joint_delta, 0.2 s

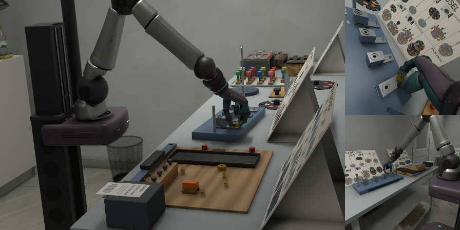R joints 11 28 9 106 41 19 -64, 572 33 54, -2 0 -100, 91 41 -2, 19, tips 11 29 124, 24 63 126, 7 63 125, -10 40 58, -22 41 53. Torso joints 577. Base. Camera 717 -1793 568, -19 95 -25, 98 18 -6

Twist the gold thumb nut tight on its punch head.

R499500500501500499501510t502494500i500507500m500507500r500500502l500500500 B500500500
